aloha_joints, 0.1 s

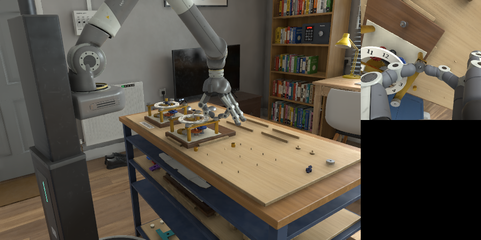R joints 14 33 -18 114 7 41 20, 493 -235 108, 0 0 -100, 28 -96 0, 16, tips 0 -22 159, 30 106 172, 0 17 160, -30 106 170. Torso joints 835. Base. Camera -375 -1000 461, 63 72 -30, 74 -67 -5
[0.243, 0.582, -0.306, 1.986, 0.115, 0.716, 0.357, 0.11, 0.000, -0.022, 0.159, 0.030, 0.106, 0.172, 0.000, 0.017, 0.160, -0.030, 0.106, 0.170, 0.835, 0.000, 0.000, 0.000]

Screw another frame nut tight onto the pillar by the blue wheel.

[0.224, 0.584, -0.329, 1.986, 0.136, 0.719, 0.426, 0.01, 0.000, -0.005, 0.147, 0.030, 0.108, 0.171, 0.000, -0.009, 0.143, -0.030, 0.098, 0.175, 0.835, 0.000, 0.000, 0.000]
